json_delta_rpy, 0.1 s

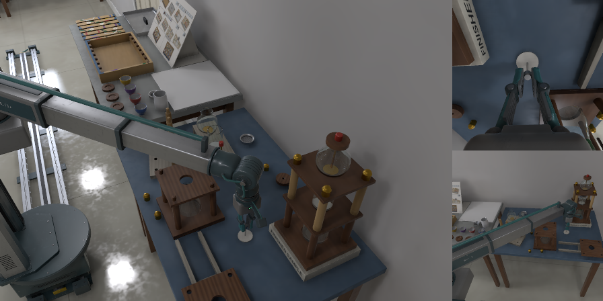R 677 -727 62, 0 0 -100, -100 4 0, 13. Camera 297 -1339 1011, 34 66 -67, 89 -46 -1

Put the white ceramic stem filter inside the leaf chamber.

{"arm": {"position": {"x": 0.2, "y": 1.0, "z": 2.8}, "grip": 0.00}}
